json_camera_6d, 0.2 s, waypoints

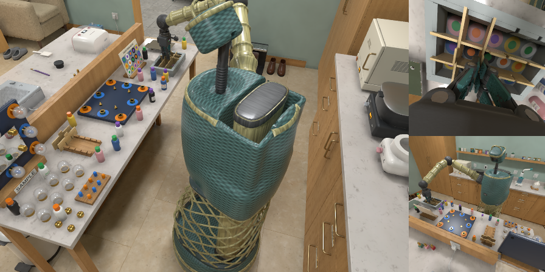R -253 -532 1898, -2 71 70, -28 67 -69, 3. Base. Camera 1015, 2 -71 -70
{"arm": {"position": [-0.253, -0.532, 1.898], "rotation": [0.959, 0.215, -0.186, -0.283, 0.670, -0.686], "gripper": 0.003}, "base": [0.000, 0.000, 0.000]}

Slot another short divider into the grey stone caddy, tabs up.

{"arm": {"position": [-0.253, -0.531, 1.900], "rotation": [0.959, 0.215, -0.186, -0.283, 0.670, -0.686], "gripper": 0.013}, "base": [0.000, 0.000, 0.000]}
